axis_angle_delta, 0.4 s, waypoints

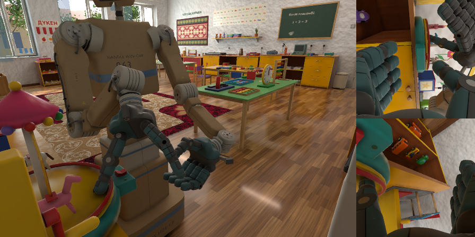R 630 -327 811, 58 -31 -75, 63 76 18, 156, tips 0 -98 180, 43 93 184, 14 93 184, -14 93 184, -43 93 184. L 571 -152 723, 0 -100 -1, -4 -1 100, 67, tips 0 48 180, 43 -44 184, 14 -44 184, -14 -44 184, -43 -44 184. Camera 1003 -554 1107, -68 65 -34, 69 72 -2

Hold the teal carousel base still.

right position: 0.6 1.0 0.2; rotation: 0.78 -0.11 0.62 0.9; thumb: 0.0 0.2 0.1; index: 0.0 0.0 0.0; middle: 0.0 0.0 0.0; ring: 0.0 0.0 0.0; little: 0.0 0.0 0.0
left position: 0.1 0.0 0.0; rotation: -0.62 0.30 -0.73 0.1; gripper: 6.7; thumb: 0.0 -0.1 0.0; index: 0.0 0.0 0.0; middle: 0.0 0.0 0.0; ring: 0.0 0.0 0.0; little: 0.0 0.0 0.0
